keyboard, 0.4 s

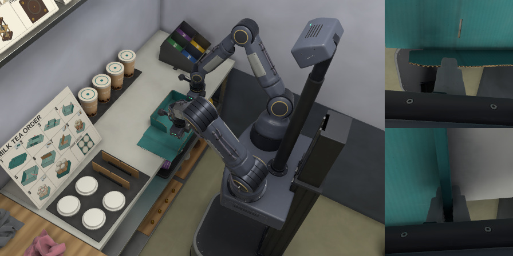R 145 1537 1403, 1 100 1, 47 -1 88, 9. L 82 1468 1163, 11 97 21, 45 -24 86, 0. Base. Camera 1564, 7 77 63, 100 -9 0

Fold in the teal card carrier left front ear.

R> x9 L> d16 f41 s40
